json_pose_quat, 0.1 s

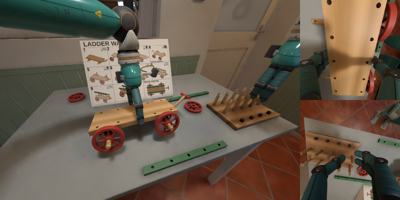R 443 -368 882, 1 0 -100, -49 87 0, 21, tips 0 -20 146, 12 19 147, -12 18 147. L 448 27 826, -21 -7 -98, -94 -25 22, 98, tips 0 59 146, 12 -56 147, -12 -56 147. Base. Head -3 36. Camera 196 -4 1049, 81 -4 -58, -5 -100 0
{"right": {"position": [0.443, -0.368, 0.882], "rotation": [0.003, -0.251, 0.968, -0.001], "gripper": 0.021, "thumb": [0.000, -0.020, 0.146], "index": [0.012, 0.019, 0.147], "middle": [-0.012, 0.018, 0.147]}, "left": {"position": [0.448, 0.027, 0.826], "rotation": [0.093, 0.787, -0.607, -0.062], "gripper": 0.098, "thumb": [0.000, 0.059, 0.146], "index": [0.012, -0.056, 0.147], "middle": [-0.012, -0.056, 0.147]}, "base": [0.000, 0.000, 0.000], "head": [-0.051, 0.620]}

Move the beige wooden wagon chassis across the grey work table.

{"right": {"index": [0.012, 0.018, 0.147]}, "left": {"position": [0.448, 0.026, 0.827], "gripper": 0.083, "thumb": [0.000, 0.034, 0.146], "index": [0.012, -0.033, 0.147], "middle": [-0.012, -0.034, 0.147]}, "base": [0.000, 0.001, -0.008], "head": [-0.053, 0.619]}
